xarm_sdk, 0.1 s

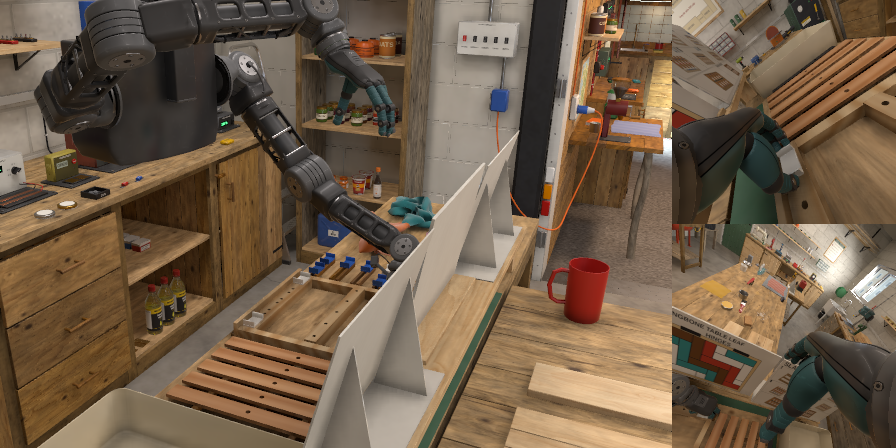R 592 9 590, 0 0 -100, 100 0 0, 96, tips 15 -12 123, 21 106 124, 4 106 125, -13 107 122. L 598 100 68, 2 -10 -99, -19 98 -10, 44, tips 16 -17 124, 24 -76 126, 6 -76 125, -10 -44 55. Base. Camera 1283 -1053 866, -54 76 -35, 81 58 2
right.set_servo_cartesian([592.1, 9.2, 590.3, 180.0, 0.0, 90.0])
right.set_gripper_position(850)
right.move_thumb(14.9, -12.0, 123.1)
right.move_index(21.1, 105.6, 124.2)
right.move_middle(3.9, 106.3, 125.3)
right.move_ring(-12.5, 106.7, 121.6)
left.set_servo_cartesian([597.5, 99.8, 67.7, -174.1, -0.1, -168.8])
left.set_gripper_position(391)
left.move_thumb(15.6, -16.8, 124.3)
left.move_index(24.0, -76.1, 125.9)
left.move_middle(6.1, -75.8, 125.5)
left.move_ring(-10.1, -43.6, 55.4)
base.move(0.0, 0.0, 0.0)

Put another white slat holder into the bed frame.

right.set_servo_cartesian([592.1, 9.3, 590.3, 180.0, 0.0, 90.0])
left.set_servo_cartesian([597.1, 100.1, 69.0, -174.1, -0.1, -168.8])
left.set_gripper_position(450)
left.move_thumb(15.6, -13.2, 124.2)
left.move_index(24.0, -79.6, 125.6)
left.move_middle(6.1, -79.5, 125.2)
left.move_ring(-10.1, -43.7, 55.4)
base.move(0.0, -0.1, 0.0)
